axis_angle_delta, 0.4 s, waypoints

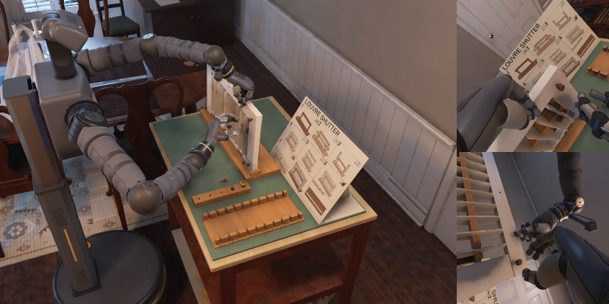R 570 -251 275, 100 -2 -5, 5 70 71, 23, tips 15 28 125, 24 66 125, 6 66 126, -10 40 66, -21 39 59. L 632 -174 301, 0 0 -100, -91 41 0, 0, tips 8 -47 121, 19 -40 121, 6 -45 64, -10 -42 57, -22 -41 52. Base. Camera 48 -1435 1191, 30 72 -63, 92 -39 -1

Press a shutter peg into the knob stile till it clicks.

right position: 3.2 -1.1 -0.4; gripper: 2.3; thumb: 0.0 0.0 0.0; index: 0.0 0.0 0.1; middle: 0.0 0.0 0.0; ring: 0.0 0.0 0.0; little: 0.1 0.0 0.0
left position: 0.1 0.1 0.0; thumb: 0.6 0.3 0.2; index: 0.1 -0.3 0.1; middle: 0.0 -0.1 -0.2; ring: -0.1 -0.1 -0.1; little: 0.0 -0.1 -0.1
base: 0.0 0.0 0.0
